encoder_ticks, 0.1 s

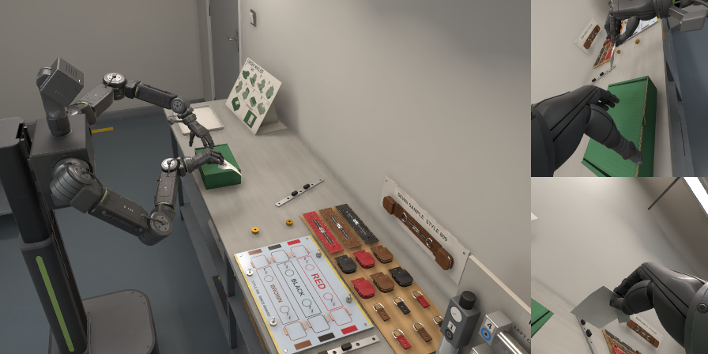R joints 43 8 -67 98 -49 -71 76, 595 55 994, 87 0 -50, 50 1 87, 0, tips 13 34 104, 19 41 105, 4 43 104, -10 39 101, -23 39 92. L joints 105 61 -116 97 111 -42 -25, 547 253 953, 0 -1 -100, -64 76 0, 81, tips 12 10 103, 18 -89 104, 4 -89 106, -11 -90 102, -24 -88 86. Torso joints 701. Base. Camera 259 -1477 1947, 27 79 -55, 95 -32 1
2538,2144,1284,3159,1495,1237,2915,0,13,34,104,19,41,105,4,43,104,-10,39,101,-23,39,92,3247,2742,728,3148,3314,1571,1767,81,12,10,103,18,-89,104,4,-89,106,-11,-90,102,-24,-88,86,701,0,0,2048

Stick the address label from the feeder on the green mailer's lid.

2538,2144,1285,3158,1496,1237,2916,0,15,49,98,17,33,102,4,37,101,-10,39,101,-23,40,92,3247,2741,728,3147,3314,1571,1767,81,12,10,104,18,-89,104,4,-89,105,-11,-90,102,-24,-88,86,701,-1,44,2047
